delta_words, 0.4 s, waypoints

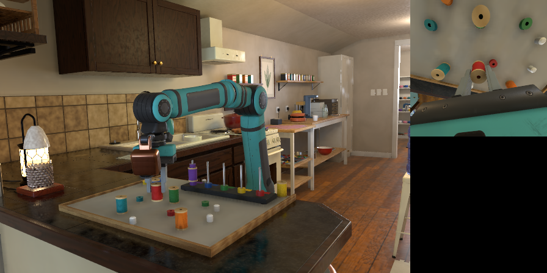R -145 251 938, 0 100 0, 99 0 -11, 30. Camera 337, 0 12 99, 100 4 0

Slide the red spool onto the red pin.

R right 159 up 52 away 41 cw 17 close 10
